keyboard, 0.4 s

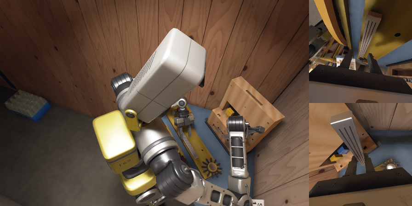R 409 776 412, 46 85 26, 2 28 -96, 22. L 180 965 496, 12 74 -67, 93 14 33, 44. Base. Camera 1018, -1 79 61, 100 1 0

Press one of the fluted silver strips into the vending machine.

R> d27 r19 s12 k5 q9 l12 x22 L> d2 f6 w4 i3 q2 l4
